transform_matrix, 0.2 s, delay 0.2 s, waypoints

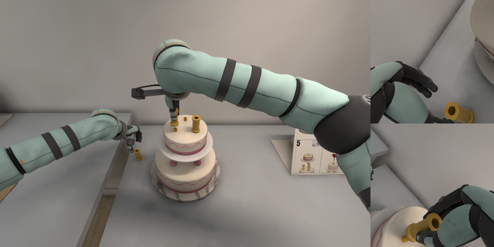R 606 34 282, 1 0 -100, 100 4 1, 13, tips 13 27 105, 17 54 105, 4 51 106. L 680 198 83, 0 0 -100, -97 25 0, 44, tips 13 -11 105, 17 -67 106, 4 -68 105. Base. Head 0 25. Camera 212 1 566, 78 0 -63, 0 -100 0
right matrix: -0.041 0.999 0.014 0.606 0.999 0.041 -0.005 0.034 -0.006 0.013 -1.000 0.282; gripper: 0.013; thumb: 0.013 0.027 0.105; index: 0.017 0.054 0.105; middle: 0.004 0.051 0.106
left matrix: -0.255 -0.967 0.000 0.680 -0.967 0.255 -0.002 0.198 0.002 0.000 -1.000 0.083; gripper: 0.044; thumb: 0.013 -0.011 0.105; index: 0.017 -0.067 0.106; middle: 0.004 -0.068 0.105
base: 0.000 0.000 0.000
head: 0.002 0.437

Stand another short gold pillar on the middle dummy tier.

right matrix: -0.034 0.999 0.027 0.602 0.999 0.035 -0.020 0.032 -0.021 0.027 -0.999 0.272; gripper: 0.001; thumb: 0.014 0.042 0.100; index: 0.017 0.045 0.103; middle: 0.004 0.047 0.104
left matrix: -0.255 -0.967 0.000 0.680 -0.967 0.255 -0.001 0.197 0.001 0.000 -1.000 0.084; index: 0.017 -0.068 0.106; middle: 0.004 -0.067 0.105
head: 0.005 0.439
